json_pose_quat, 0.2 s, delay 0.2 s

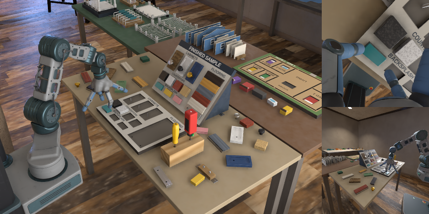R 533 238 70, 9 -1 -100, -17 -98 0, 62, tips 0 -41 157, 122 0 140, 0 40 157, -122 0 140. Base. Camera -344 -1077 1137, 57 59 -58, 71 -70 -1
{"arm": {"position": [0.533, 0.238, 0.070], "rotation": [0.003, 0.995, -0.088, 0.045], "gripper": 0.062, "thumb": [0.000, -0.041, 0.157], "index": [0.122, 0.000, 0.140], "middle": [0.000, 0.040, 0.157], "ring": [-0.122, 0.000, 0.140]}, "base": [0.000, 0.000, 0.000]}

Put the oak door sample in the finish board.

{"arm": {"position": [0.533, 0.238, 0.087], "rotation": [0.002, 0.995, -0.088, 0.044], "gripper": 0.063, "thumb": [0.000, -0.041, 0.158], "index": [0.124, 0.000, 0.138], "ring": [-0.124, 0.000, 0.138]}}
